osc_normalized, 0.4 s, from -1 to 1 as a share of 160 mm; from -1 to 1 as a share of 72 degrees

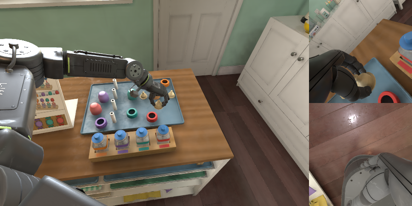R 181 -242 402, 47 69 -56, -40 -40 -83, 81, tips 13 -10 103, 18 89 104, 3 90 105, -11 90 102, -24 88 86. L 533 177 880, 2 1 -100, -43 90 0, 24, tips 13 -21 104, 20 -57 105, 5 -57 105, -8 -34 48, -18 -34 44. Base. Head 22 48. Camera 125 30 1366, 62 25 -74, 38 -93 0

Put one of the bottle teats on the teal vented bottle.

[0.000, 0.000, 0.000, 0.000, 0.000, 0.000, -1.00, 0.000, 0.000, 0.000, 0.000, 0.000, 0.000, 0.000, 0.000, 0.000, 0.000, 0.000, 0.000, 0.000, 0.000, 0.000, -0.590, 0.047, 0.119, 0.005, -0.003, -0.044, 0.77, 0.000, 0.000, 0.000, 0.000, 0.000, 0.000, 0.000, 0.000, 0.000, 0.000, 0.000, 0.000, -0.002, -0.007, -0.003, 0.000, 0.000, 0.000, 0.000, 0.000]
